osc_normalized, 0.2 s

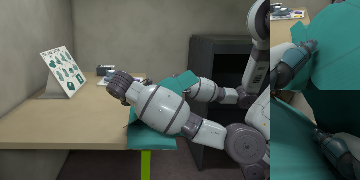R 602 -163 720, 25 30 -92, 58 72 39, 35, tips 72 128 92, 38 177 120, 6 190 126. L 653 70 812, -45 -8 -89, -20 98 1, 35, tips 72 -128 92, 38 -177 120, 6 -190 126. Base. Camera 636 969 1217, 7 -95 -29, -100 -8 1

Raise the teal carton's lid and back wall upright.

[0.000, 0.000, 0.000, 0.000, 0.000, 0.000, 0.66, 0.000, 0.000, 0.000, 0.000, -0.007, 0.007, 0.000, 0.000, 0.000, 0.003, -0.002, 0.007, -0.007, 0.007, 0.013, 0.67, 0.000, 0.000, 0.000, 0.000, 0.000, 0.000, -0.006, 0.003, 0.001, 0.000, 0.000, 0.000]
